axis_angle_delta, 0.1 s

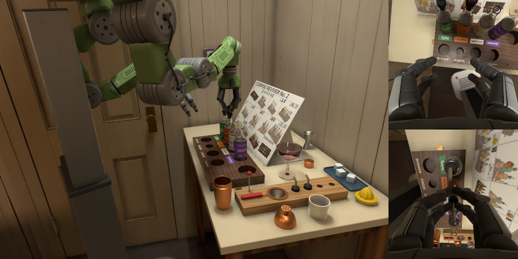R 516 53 202, -4 2 -100, 92 -38 -5, 0, tips 18 -8 146, 18 5 146, -18 10 146, -18 -9 147. L 359 126 216, 40 -13 -91, -31 -95 0, 64, tips 18 40 146, 18 -40 146, -18 -39 146, -18 40 146. Base. Camera -155 -800 529, 46 81 -36, 85 -52 -7

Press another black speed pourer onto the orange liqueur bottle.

right position: -0.2 0.1 -0.3; rotation: -0.40 -0.92 0.02 2.7; thumb: 0.0 0.3 -0.1; index: 0.0 -0.4 -0.1; middle: 0.0 -0.5 -0.2; ring: 0.0 0.7 -0.3
left position: 0.0 0.0 0.0; rotation: 0.89 -0.41 0.18 0.1; gripper: 6.4; thumb: 0.0 0.0 0.0; index: 0.0 0.0 0.0; middle: 0.0 0.0 0.0; ring: 0.0 0.0 0.0
base: 0.0 0.0 0.0
